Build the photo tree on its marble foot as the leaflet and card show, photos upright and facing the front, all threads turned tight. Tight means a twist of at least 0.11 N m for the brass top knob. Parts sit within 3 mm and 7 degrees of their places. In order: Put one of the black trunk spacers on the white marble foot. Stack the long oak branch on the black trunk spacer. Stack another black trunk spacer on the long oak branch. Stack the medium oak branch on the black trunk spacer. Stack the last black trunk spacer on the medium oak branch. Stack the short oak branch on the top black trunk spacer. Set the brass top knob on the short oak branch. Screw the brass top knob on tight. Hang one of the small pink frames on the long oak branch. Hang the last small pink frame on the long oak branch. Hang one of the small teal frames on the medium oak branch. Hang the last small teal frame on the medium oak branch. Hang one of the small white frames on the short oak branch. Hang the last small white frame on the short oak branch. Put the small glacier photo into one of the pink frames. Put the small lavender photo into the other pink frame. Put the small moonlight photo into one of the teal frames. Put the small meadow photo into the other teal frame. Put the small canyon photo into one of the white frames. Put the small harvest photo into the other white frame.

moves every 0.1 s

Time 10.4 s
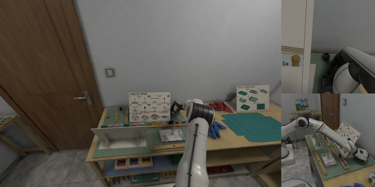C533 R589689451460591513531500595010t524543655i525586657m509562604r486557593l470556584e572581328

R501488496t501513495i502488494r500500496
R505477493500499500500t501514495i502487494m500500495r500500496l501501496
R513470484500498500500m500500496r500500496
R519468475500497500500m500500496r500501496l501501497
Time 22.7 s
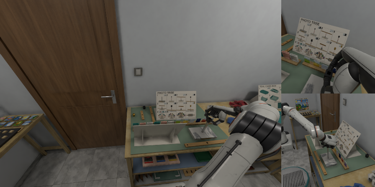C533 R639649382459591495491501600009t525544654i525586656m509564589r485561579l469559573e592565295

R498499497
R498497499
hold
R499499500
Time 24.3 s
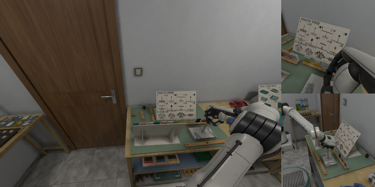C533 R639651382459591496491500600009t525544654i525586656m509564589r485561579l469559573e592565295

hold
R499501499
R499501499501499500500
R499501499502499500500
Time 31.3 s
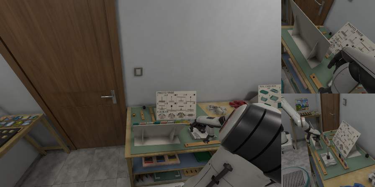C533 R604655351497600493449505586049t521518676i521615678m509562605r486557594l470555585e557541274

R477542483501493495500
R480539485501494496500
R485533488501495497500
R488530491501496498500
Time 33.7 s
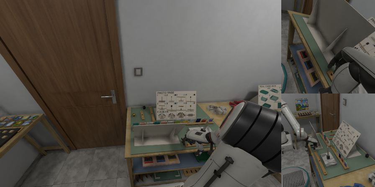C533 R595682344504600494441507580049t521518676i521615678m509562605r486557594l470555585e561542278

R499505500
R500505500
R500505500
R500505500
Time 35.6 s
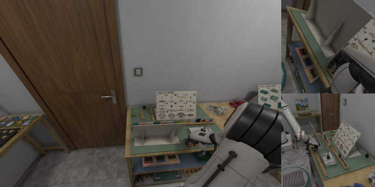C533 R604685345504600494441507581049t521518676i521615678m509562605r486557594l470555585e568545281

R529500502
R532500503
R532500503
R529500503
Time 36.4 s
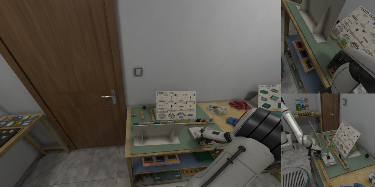C533 R628685348504600494441507581049t521518676i521615679m509562605r486557594l470555585e582554286

R513500501i500499500
R510499501
R505499500i500499499
Ri500500499
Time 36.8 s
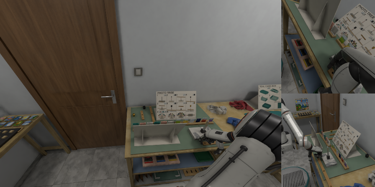C533 R633685348504600494441507581049t521518676i521614678m509562605r486557594l470555585e585556286

hold
R499499500
R499498500
R500491500
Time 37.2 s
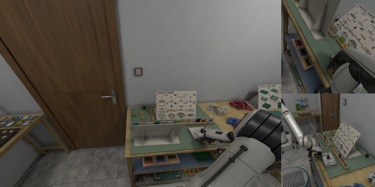C533 R633685348504600494441507581049t521518676i521614678m509562605r486557594l470555585e585555286

R503484501
R516484505500504502500
R530490509499509505500t501502500i500496495
R542495512498513507500t501506494i501490484
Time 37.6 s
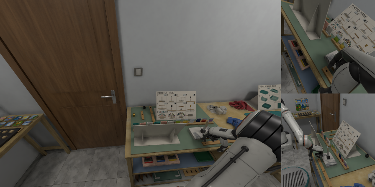C533 R640679351501600494447506584048t521518676i521613677m509562605r486557594l470555585e588557287

R548498514498515508500t501511486i502488480
R549500514499517508500t501509483i502490485
R550501513499519508500t500502492i501497494
R548501513500518507500t500504491i500497499
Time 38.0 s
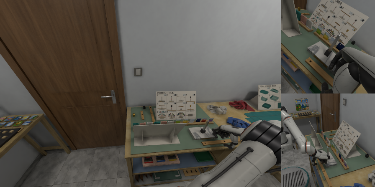C533 R661679357485598492469503595030t523530660i524599656m509562605r486557594l470555585e602572290

R548502513501517506500t501505494
R541507511502513505500t501504495
R532513508502509503500t501503499
R519517505501505501500t499498502
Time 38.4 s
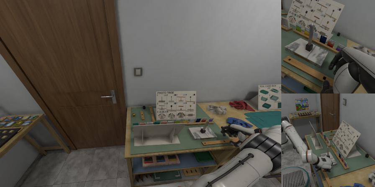C533 R678682362474596497488500599024t524534655i524597657m509562605r486557594l470555585e614592292

R507516503501502499500t500502499i500497499m500500499r500500498l500500499
R501509501t500502500i500501500m500500501r500500499l500501500
Rt501502499i500501500m500500501l500501500
Rm500500501r500500501l500500501
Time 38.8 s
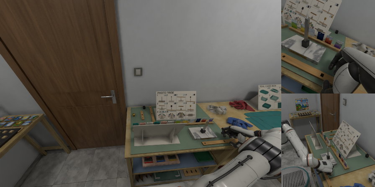C533 R680686363474596498490500599023t523536655i524597656m509562606r486557593l470556585e615596292

hold
R499500500
R499502500
R499504500
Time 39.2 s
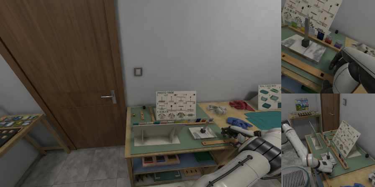C533 R681687363474597498490500599023t524536655i524598656m509562606r486557594l470555585e615596292

R499504500
R499504499
R498505499499501499500
R498505499
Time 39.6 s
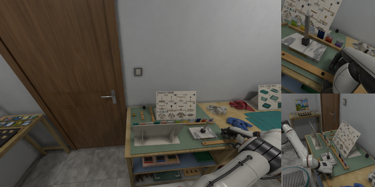C533 R680690363475597497490500600023t524536655i524598656m509562606r486557594l470555585e615596292

R497503500500500500500
R497504499
R497505499
R498505499
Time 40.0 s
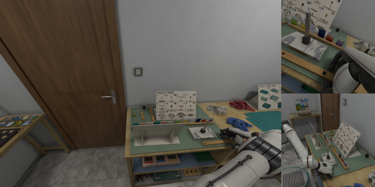C533 R680692363475597497490500600023t524536655i524598656m509562606r486557594l470555585e615596292

R499504500
R499499499
hold
hold
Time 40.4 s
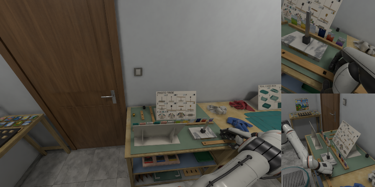C533 R680692363475597497490500600023t524535655i524597656m509562606r486557594l470555585e615596292

R499499500
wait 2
Rt500503500i500498500
Rt500506500i500495500
hold
Ri500495500
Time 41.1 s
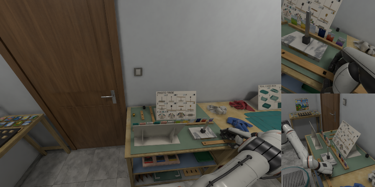C533 R680692363475597497490500600016t524540655i524594656m509562606r486557594l470555585e615597292

Ri500495500
Rt500501500
Rt500502500i500495500
Rt500503500i500495500
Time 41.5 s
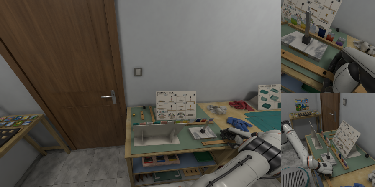C533 R680692363475597497490500600012t524542655i525589657m509562606r486557594l470555585e615596292

Rt500498500i501495500
Rt500501499i500498499l501500499
Rt501508497i501493496m500500497r500500497l501500497
Rt502515494i502488493m500499495r500500496l501500496
Rt502516494i503486493r500500496
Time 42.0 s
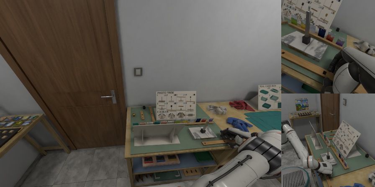C533 R680692363475597497490500600009t524544654i525586656m509562603r486557591l470556582e615597292

Rt502516494i503485493m500500495r500500496l501501496
Rm500500495r500500496
Rr500500496l501501496
Rm500500496r499501496l500501497
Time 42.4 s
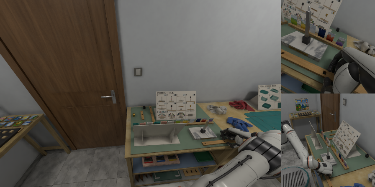C533 R680692363475597497490500600008t525544654i526586656m509561597r486557587l471557578e615596292

Rm500500496r499501496l500501497
Rm500500496r499501496l500501497
Rm500501496r500501496l500501497
hold
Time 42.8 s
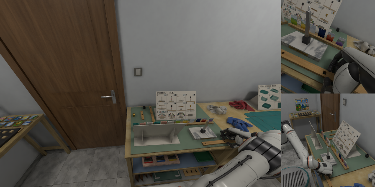C533 R680692363475597497490500600008t525544654i526586656m509562592r486558582l469558574e615596292

Rm500502498r500502498l500501498
hold
hold
Rm500501499r499502499
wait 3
R498488499
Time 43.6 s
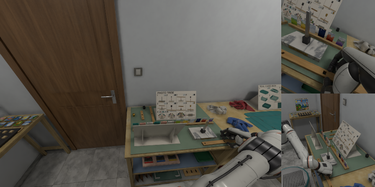C533 R680692363475597497490500600009t525544654i526586656m509564589r485561579l469559572e615597292

R497477500
R494467503
R491463505
R488457507
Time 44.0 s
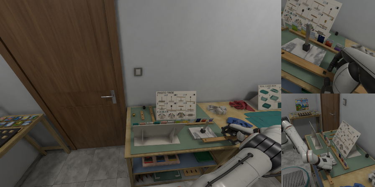C533 R677680364475597497490500600009t525544654i526586656m509564589r485561579l469559572e612588292

R485453509
R484451510500500501500
R483453509
R483453509
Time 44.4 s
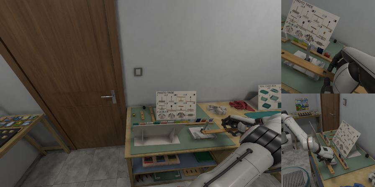C533 R671659368475597498491500600009t525544654i526586656m509564589r485561579l469559572e605577292

R484453510
R483458510
R480466512500500501500
R474480516
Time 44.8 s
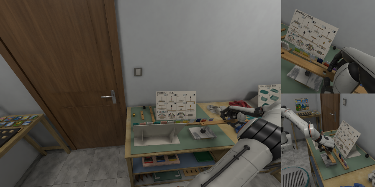C533 R663641373474597498491500600009t525544654i526586656m509564589r485561579l469559572e598569292

R467493520
R465501521500500501500
R468503520
R476509514
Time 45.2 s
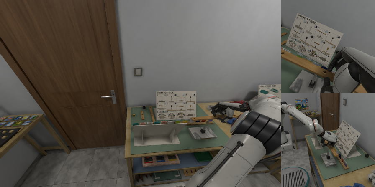C533 R649641382473596497491500600009t525544654i526586656m509564589r485561579l469559572e590563294

R486513507
R495508502
hold
hold
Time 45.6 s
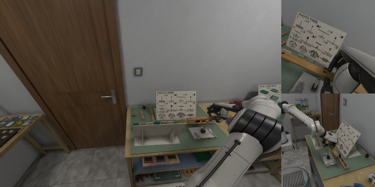C533 R645645384473596497491500600009t525544654i526586656m509564589r485561579l469559572e589562294

hold
R496501496501500499500
R494504493
R494506493
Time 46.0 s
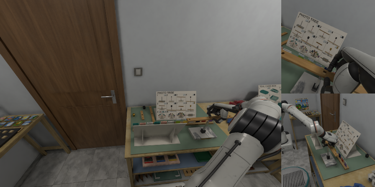C533 R644646383474597498491499600009t525544654i526586656m509564589r485561579l469559572e587560293

R496508495500501499500
R497510497
R498509498
R499508499
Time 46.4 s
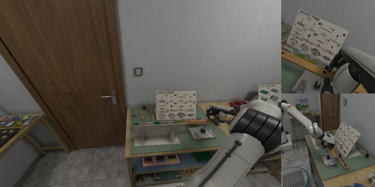C533 R644650382475597498492499600009t525544654i526586656m509564589r485561579l469559572e587560293

R499506500
R498504500
R499503499
R499503499
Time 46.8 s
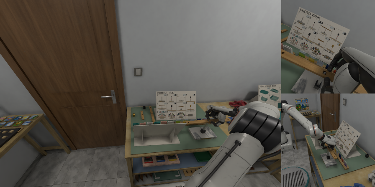C533 R643653382475597498492499600009t525544654i526586656m509564589r485561579l469559572e587560293

R499503499
hold
hold
hold
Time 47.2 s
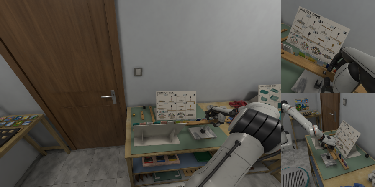C533 R643654382475597498492499600009t525544654i526586656m509564589r485561579l469559572e588561293

R499506499
R499514500
R499523500
R499527500
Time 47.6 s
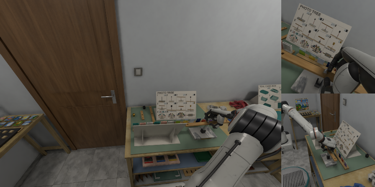C533 R644658382475597498492500600009t525544654i526586656m509564589r485561579l469559572e589562295

R499530499
R499529500
R499526500
R499522500
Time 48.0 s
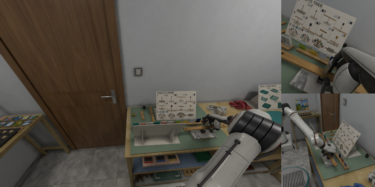C533 R644672382475597498491500600009t525544654i526586656m509564589r485561579l469559572e592567297

R499516500
R499510500
R499505500
hold
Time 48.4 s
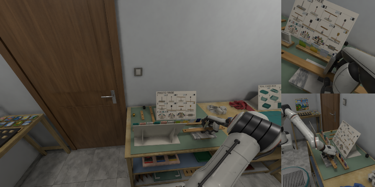C533 R644678382475597499492499600010t525544654i526585656m509564589r485561579l469559572e594568298

hold
Rt501508497i501492496
R498501500t499500500i500499500
Rt500499500i500501500
R499500499t500499500i500502500
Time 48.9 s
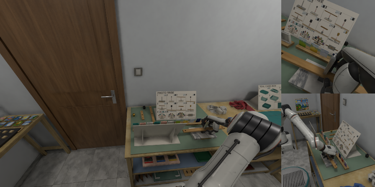C533 R644678382475597499492499600012t524542654i526586656m509564589r485561579l469559572e594568298

Rt501499500i500503500
Rt500498500i500503500
R500496499t499492501i498510500m500498506r500498505l501498504
R501492500t499492501m500497510l500498504
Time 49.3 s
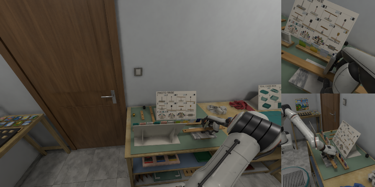C533 R644678382475597498492499600020t524537655i525594656m509563592r486559582l469558574e594568298

R503487500t499496500m500497511r500498510l501497508
R503485499t500501499m500500509r500498507l500499505
R501489499m500501506r500500505l501500504
Rt500501500m500501504r500500503l501500502
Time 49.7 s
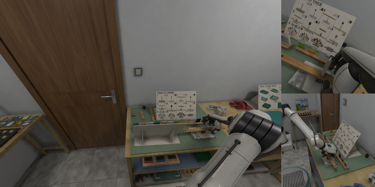C533 R645673382475597499492499600023t524536654i524597656m509562604r486558590l469556581e593567297

Rr500500503l501500502
Rl500500502
R500497499r500499502l500500502
R500487498500502500500
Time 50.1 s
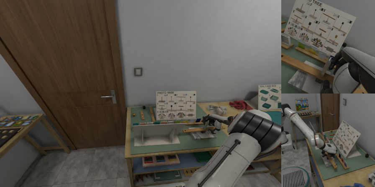C533 R645672382475597498492500600023t524536654i524597656m509562605r486557593l469556583e593567297

R500475497500504500500l501499501
R498464495501508500500l501499501
R496457494500511501500
R493453494500513501500
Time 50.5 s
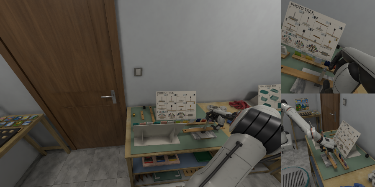C533 R644656381474597503506499600023t524536654i524597656m509562605r486557594l470555584e586559292

R488453496500515502500
R478463503500516502500
R468476512499516501500
R458487519500519501500
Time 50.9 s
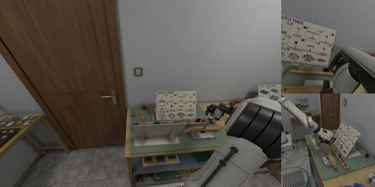C533 R633642384473596510532499595023t524536654i524597656m509562605r486557594l470555584e571548284

R454494522500520501500
R456498521500519501500
R460499519501518501500
R465500517501516501500
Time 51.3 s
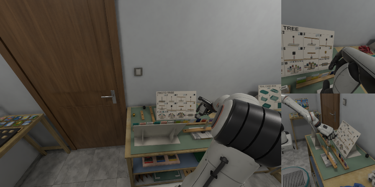C533 R615641393475595518558500581023t524536654i524598656m509562605r486557594l470555584e557542279

R469499515501514501500
R473499513500512500500
R475499512500511500500
R477499511501510501500
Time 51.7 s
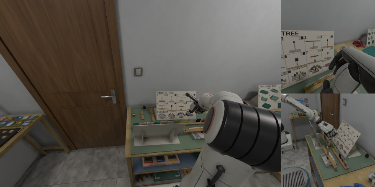C533 R604641399478595523572500569023t524536654i524597656m509562605r486557594l470555584e550540277

R478499510501510501500
R478499510501509500500
R478500510501509500500
R479500510500510501500
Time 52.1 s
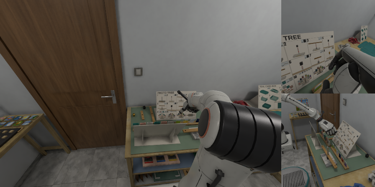C533 R594641404481594528581499558023t524536654i524597656m509562605r486557594l470555584e547540276

R476499512500511501500
R474499514501511501500
R472500514501511500500
R465500517501514500500
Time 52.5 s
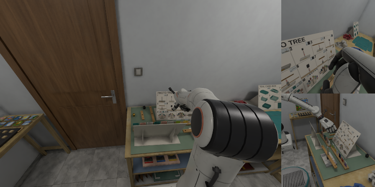C533 R583641410485594532590500543023t524536654i524598656m509562605r486557594l470555584e544540279

R456499522502517501500
R451499526502517500500
R450500526501516500500
R452500525500512501500
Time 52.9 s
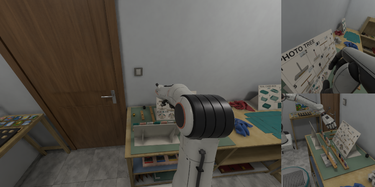C533 R562641422494593537598499518023t524536654i524598656m509562605r486557594l470555584e539543290

R451500526500508501500
R452501525
R453501525
R452500526
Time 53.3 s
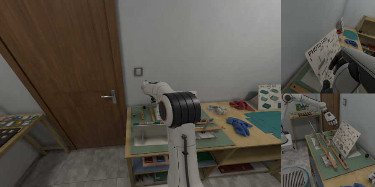C533 R540641433496593537599499513023t524536654i524598656m509562605r486557594l470555584e531549303

R452499525501500501500
R453499525
R453501526
R459509524
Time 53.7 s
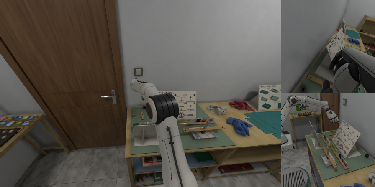C533 R519642444496593537599500513023t524536654i524598656m509562605r486557594l470555584e522559314

R467518521
R480530516
R491542512
R500547508
